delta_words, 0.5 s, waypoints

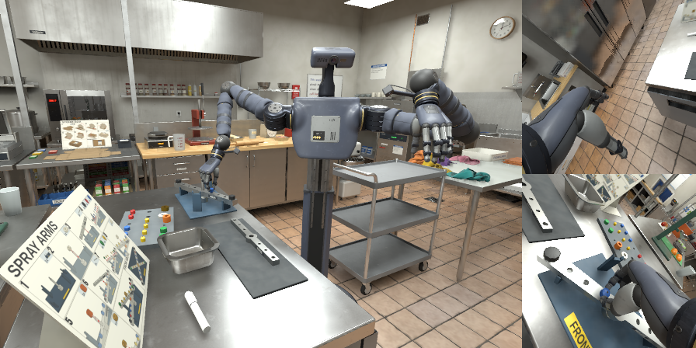R -227 401 1247, 0 100 0, -55 0 -83, 5, tips 15 33 124, 15 62 125, 6 45 63, -10 42 56, -22 42 51. L 446 147 775, 0 100 0, 16 0 99, 96, tips 15 12 123, 21 -106 124, 4 -106 125, -13 -107 122, -28 -104 102. Base. Camera 1392, 0 26 97, 100 -1 0

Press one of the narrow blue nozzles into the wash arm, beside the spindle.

R left 1 down 10 tipaway 0 close 5t503525490i504476491m500500500r499501500l500500500 L left 1
